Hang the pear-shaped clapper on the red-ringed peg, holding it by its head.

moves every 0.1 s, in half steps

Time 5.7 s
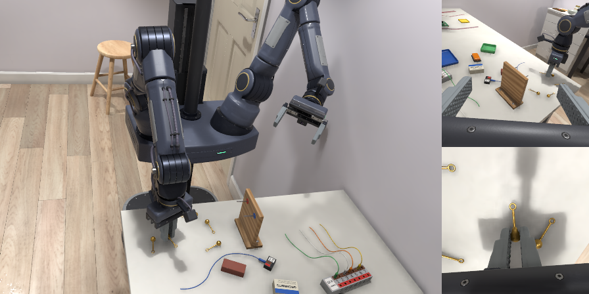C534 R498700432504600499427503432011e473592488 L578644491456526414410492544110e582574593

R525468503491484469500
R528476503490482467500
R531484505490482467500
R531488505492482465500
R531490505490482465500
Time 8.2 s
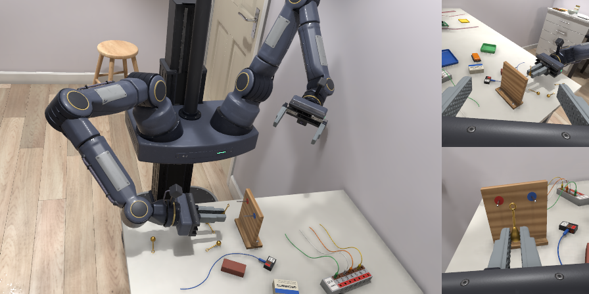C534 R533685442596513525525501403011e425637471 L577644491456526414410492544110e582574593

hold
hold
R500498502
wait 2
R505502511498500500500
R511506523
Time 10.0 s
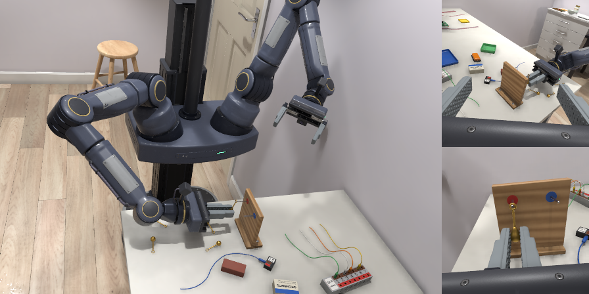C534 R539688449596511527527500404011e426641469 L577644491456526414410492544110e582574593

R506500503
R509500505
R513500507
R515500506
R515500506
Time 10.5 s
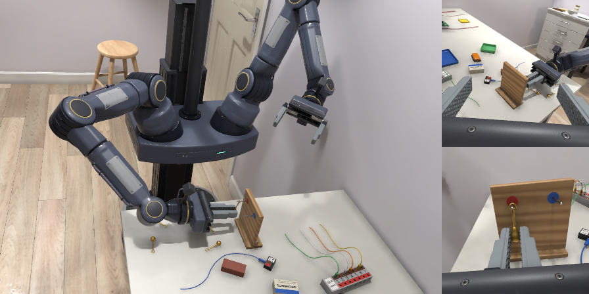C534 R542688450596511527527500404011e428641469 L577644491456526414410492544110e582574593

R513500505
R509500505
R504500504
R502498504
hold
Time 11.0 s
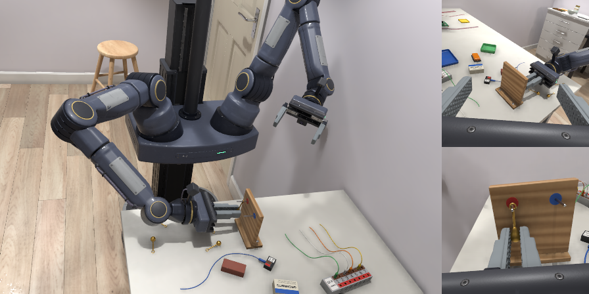C534 R544688451596511526527500404011e429642468 L577644491456526414410492544110e582574593

R500498502
hold
R500500502500500500523
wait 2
R498498500
hold
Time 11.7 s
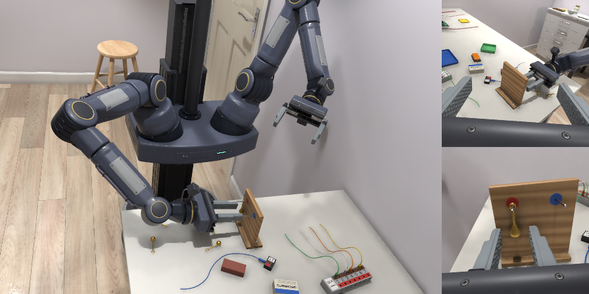C534 R544688451596511527527500404034e429642468 L577644491456526414410492544110e582574593

hold
R498498502498500500510
R488496499
R471494495500500500521
R451486493
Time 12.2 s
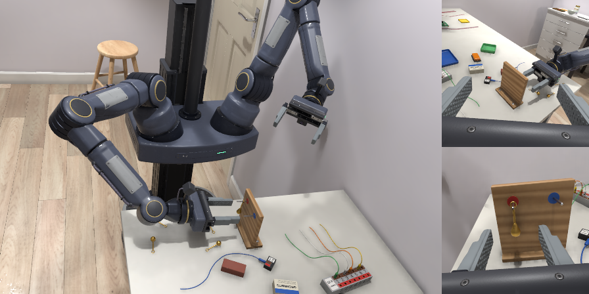C534 R540688450596511526527500404065e427641469 L578644491456526414410492544110e582574593

R439474495500500500524
R437464499e457470529
R442460504500500498511
R454466505
R470476503
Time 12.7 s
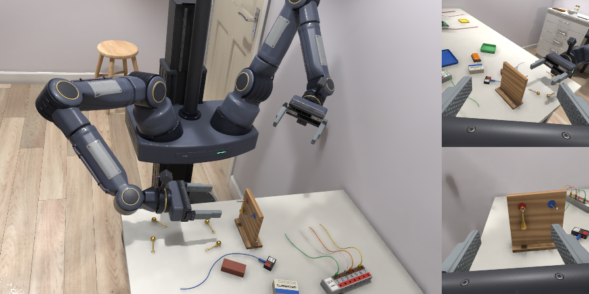C534 R526680450596510526526499403090e418633476 L577644491456526414410492544110e582574593

R486486502
hold
hold
hold
hold
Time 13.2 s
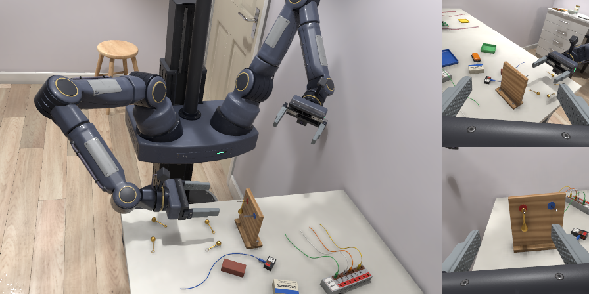C534 R525679450596510526526499404090e417632477 L577644491456526414410492544110e582574593

hold
hold
hold
hold
hold
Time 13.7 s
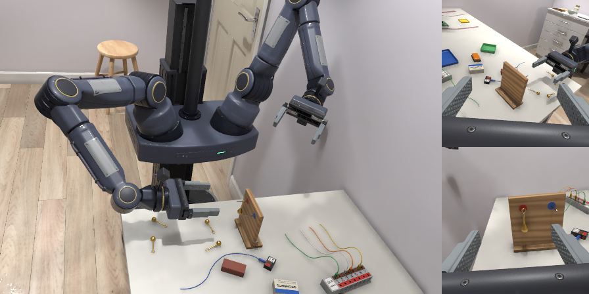C534 R525679450596510526526499404090e417632477 L577644491456526414410492544110e582574593

hold
hold
hold
hold
hold
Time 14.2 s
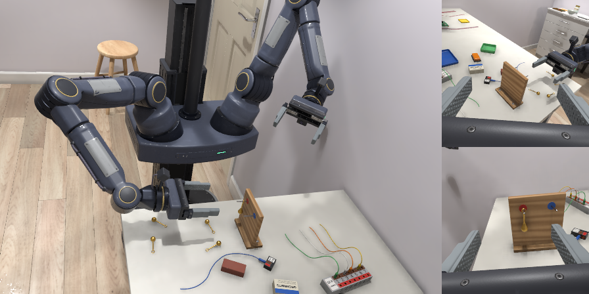C534 R525679450596510526526499404090e417632477 L577644491456526414410492544110e582574593

hold
hold
hold
hold
hold
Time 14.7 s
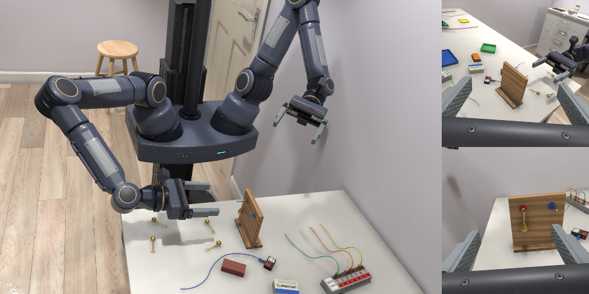C534 R525679450596510526526499404090e417632477 L577644491456526414410492544110e582574593

hold
hold
hold
hold
hold
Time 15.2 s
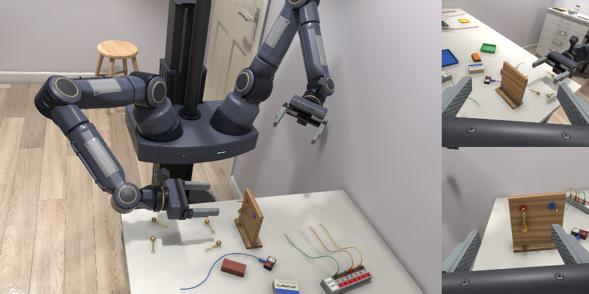C534 R525679450596510526526499404090e417632477 L577644491456526414410492544110e582574593

done
